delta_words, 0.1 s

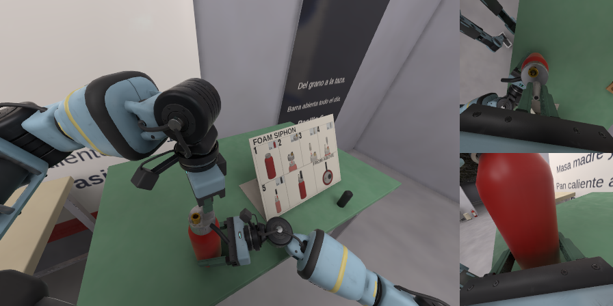R -73 465 187, -98 18 -8, -8 -1 100, 76. L -53 286 200, 0 100 0, -45 0 89, 16. Base. Head 12 37. Camera 520, 0 60 80, 100 0 0

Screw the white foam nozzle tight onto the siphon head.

R left 1 ccw 1 close 12 L right 0 open 15 B500500500 E499500
